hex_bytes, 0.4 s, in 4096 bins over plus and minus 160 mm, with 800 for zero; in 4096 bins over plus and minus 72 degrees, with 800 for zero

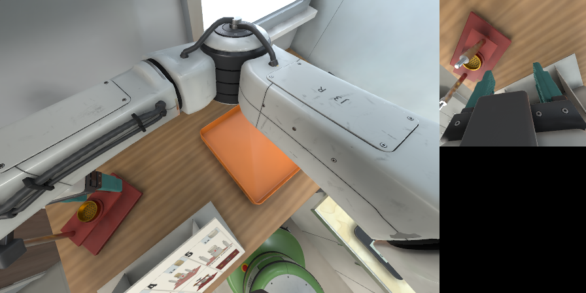R -275 347 29, -1 100 0, 96 1 27, 68. Base. Head -17 69. Camera 569, 0 93 36, 100 0 0

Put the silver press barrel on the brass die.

913CC07AC800800800465800800800800800
